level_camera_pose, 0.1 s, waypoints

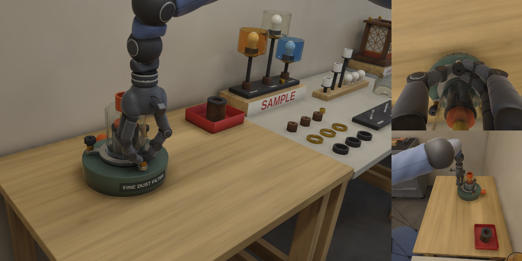R -94 456 819, 1 100 0, -86 1 -51, 16, tips 0 -18 176, 15 21 177, -15 18 177. Camera 1345, 3 43 90, 100 -7 0
R476614455501600500414501449016t500500500i500500500m500500500

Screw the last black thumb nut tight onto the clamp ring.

R476614455501600500403500474001t500533481i500475490m500475489
